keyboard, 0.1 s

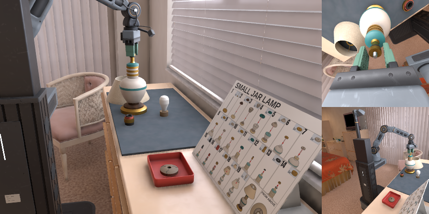R -133 203 1343, 0 100 0, -23 0 -97, 38. Base. Camera 498, 0 33 94, 100 0 0

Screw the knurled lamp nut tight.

> q11 x18
